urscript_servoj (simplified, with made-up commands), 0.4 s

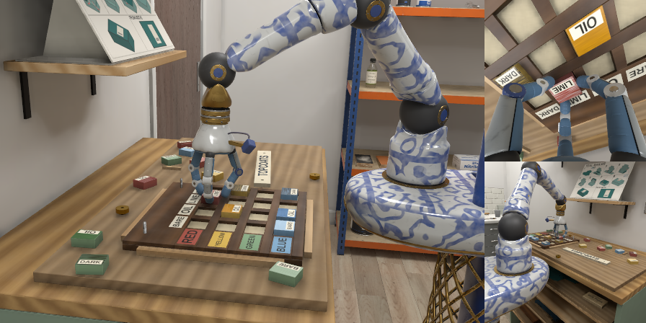R joints -47 40 -26 86 21 58 -15, 524 261 56, 2 3 -100, 87 49 3, 40, tips 0 -27 147, 25 14 147, -25 14 147. Torso joints 544. Base. Camera 334 1241 418, 12 -95 -28, -99 -14 3
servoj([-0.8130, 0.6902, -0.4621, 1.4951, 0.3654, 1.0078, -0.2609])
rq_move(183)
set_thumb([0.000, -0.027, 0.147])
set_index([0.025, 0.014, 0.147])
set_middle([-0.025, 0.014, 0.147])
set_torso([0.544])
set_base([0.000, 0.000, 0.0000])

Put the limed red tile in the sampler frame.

servoj([-0.8035, 0.7290, -0.4600, 1.4372, 0.3582, 1.0649, -0.2475])
rq_move(210)
set_thumb([0.000, -0.024, 0.147])
set_index([0.023, 0.012, 0.146])
set_middle([-0.022, 0.011, 0.146])
